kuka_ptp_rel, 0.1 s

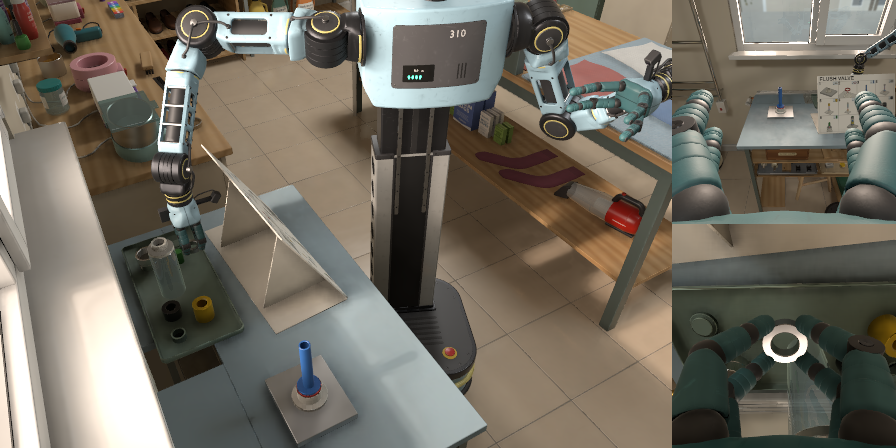R joints 67 107 -112 95 -86 46 143, 222 -587 100, -1 0 -100, 92 39 -1, 16, tips 19 -15 131, 19 17 131, -19 18 131, -19 -16 131. L joints -11 20 50 130 -60 96 -137, 331 271 450, 40 -92 -7, -92 -40 -2, 112, tips 19 66 131, 19 -66 131, -19 -66 131, -19 66 131. Torso joints 812. Base. Camera 1267 -291 1015, -76 4 -65, 8 100 -3

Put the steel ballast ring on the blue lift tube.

R: PTP_REL {A1 0.13, A2 1.28, A3 1.44, A4 1.09, A5 -0.38, A6 1.62, A7 -0.47}
R: GRIP(1.4)
